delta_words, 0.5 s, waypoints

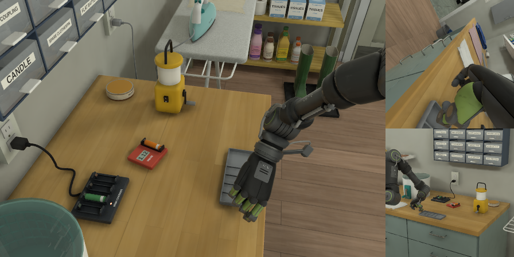R 129 674 510, -35 93 7, -22 -1 -97, 24, tips 18 24 98, 20 77 98, 6 50 70, -12 47 64, -26 44 59. Camera 704, 1 65 76, 100 -1 0

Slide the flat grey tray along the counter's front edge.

R left 3 up 1 away 34 tipleft 1 open 1t500500500i500500500m500500500r499500499l500500500
